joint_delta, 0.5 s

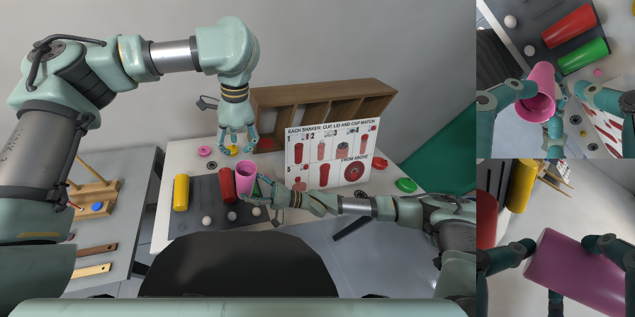R joints 54 52 -99 112 -137 -28 -158, 395 -30 952, 21 98 0, 0 0 100, 56, tips 0 -31 146, 33 19 146, -33 20 146. L joints 105 15 -87 100 144 -115 -44, 439 5 1125, 0 0 -100, 98 19 0, 44, tips 0 30 146, 26 -15 147, -26 -15 147. Torso joints 412. Base. Head 0 48. Camera 104 -2 1446, 67 0 -75, 0 -100 0

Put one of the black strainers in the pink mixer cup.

R504500494499497494506485t500508498i466492486m535492486 L500500500500500500500501i501500500m500500500 B500500499 E501500
